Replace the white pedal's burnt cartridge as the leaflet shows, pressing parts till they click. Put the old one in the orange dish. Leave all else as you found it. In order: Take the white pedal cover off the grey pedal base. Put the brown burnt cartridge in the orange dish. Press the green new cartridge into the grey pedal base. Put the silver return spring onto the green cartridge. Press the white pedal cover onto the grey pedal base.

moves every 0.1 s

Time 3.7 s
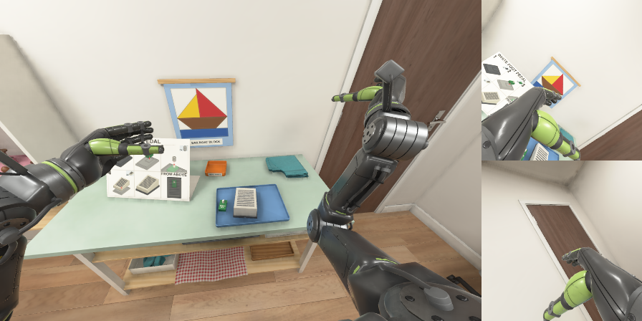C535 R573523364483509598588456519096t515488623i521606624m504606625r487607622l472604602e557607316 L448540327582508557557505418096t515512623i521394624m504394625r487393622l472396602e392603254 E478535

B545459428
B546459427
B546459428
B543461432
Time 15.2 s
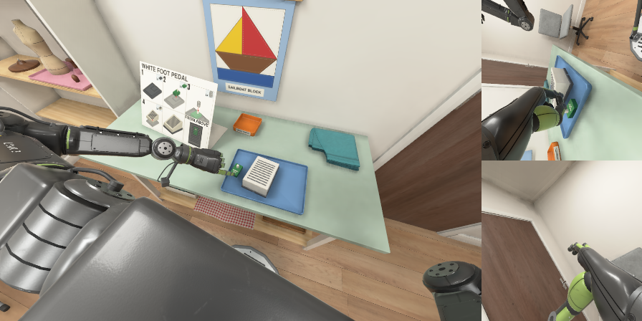C554 R649516262563509577572456446096t515464607i521630607m504630608r487631605l469625583e602600243 L476634338532579553410507543000t533422595i528394624m505459564r490462559l478463555e381556300 E528554

L494503493494498501500
L495502495496498501500
L497501497497499501500
L499500498
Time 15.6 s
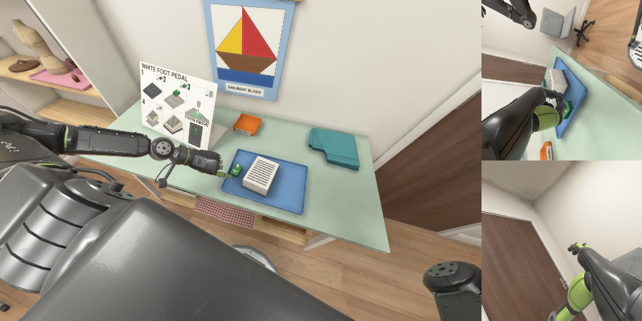C554 R649516262563509577572456446096t515464607i521630607m504630608r487631605l469625583e602600243 L474635337529583548409509541000t533422595i528394624m505459564r490462559l478463555e381555300 E528554

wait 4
L500498499
hold
L500498499
hold
hold
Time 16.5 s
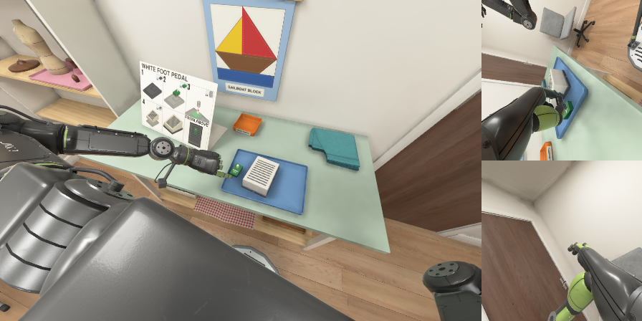C554 R649516262563509577572456446096t515464607i521630607m504630608r487631605l469625583e602600243 L474635337529583548409509541000t533422595i528394624m505459564r490462559l478463555e381554300 E528554

R496500503498498499500
R492502509495495498500
R487503516492493496500
R483504521490491494500
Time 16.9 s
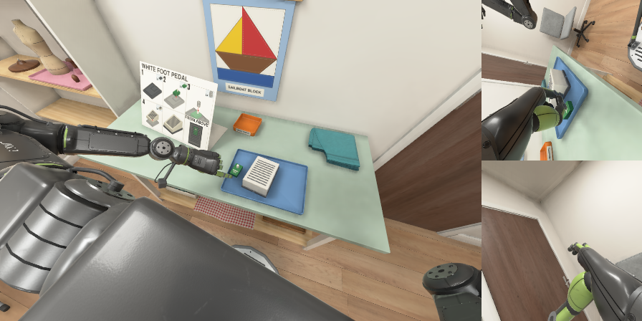C554 R645517266559513580573450454096t515464607i521630607m504630608r487631605l469625583e602601242 L474635337529583548409509541000t533422595i528394624m505459564r490462559l478463555e381554300 E528554

R480505524489489494500
R479506526488488494500
R478506526487488493500
R478507525487488493500e505501491
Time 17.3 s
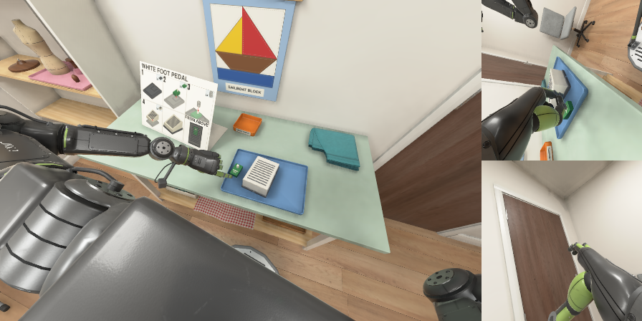C554 R636521278546523586574436477096t515464607i521630607m504630608r487631605l469625583e602602239 L474635337529583548409509541000t533422595i528394624m505459564r490462559l478463555e381554300 E528554

R476508525488487493500e504501491
R475509524489487492500e502502493
R474510524489487492500
R474511524489488492500
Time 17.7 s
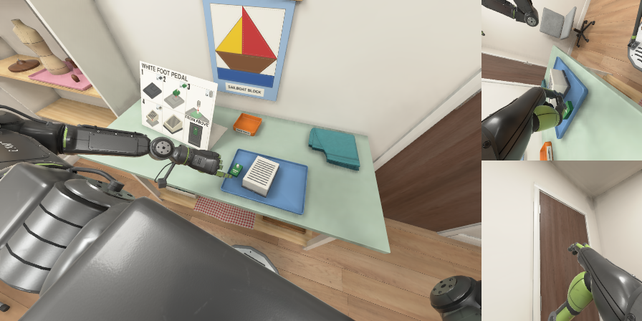C554 R626525288535533588568427500096t515464607i521630607m504630608r487631605l469625583e604603236 L474634337529583548409509541000t533422595i528394624m505459564r490462559l478463555e381554300 E528554

R474511523489488492500
R474512522489488492500
R472513521489487492500
R471514521490487491500
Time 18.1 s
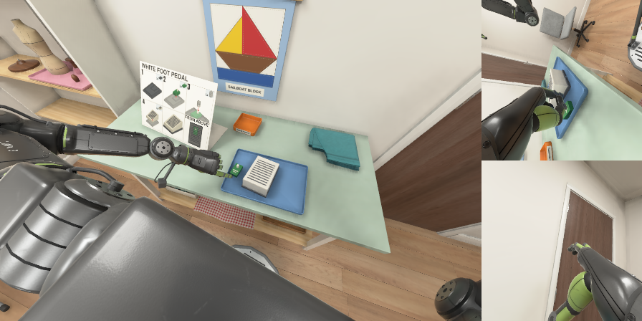C554 R612532300522546586555421528096t515464607i521630607m504630608r487631605l469625583e605602235 L474634337529583548409509541000t533422595i528394624m505459564r490462559l478463555e381554300 E528554

R471515520490487491500
R471516520490487492500
R470516519490487492500
R470518518491487491500
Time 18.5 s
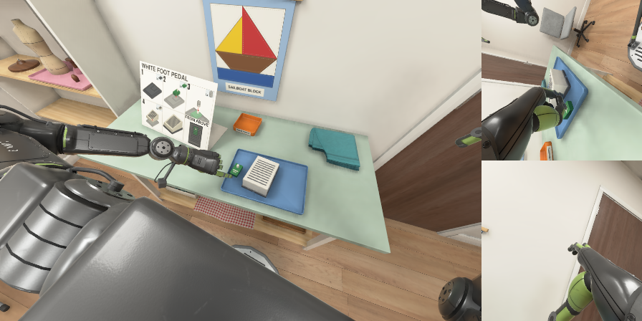C554 R598540309513557581537421550096t515464607i521630607m504630608r487631605l469625583e605601236 L474634337529583548409509541000t533422595i528394624m505459564r490462559l478463555e381554300 E528554

R469520517491487491500
R468521516491487491500
R468521515491486491500
R469521515491486491500
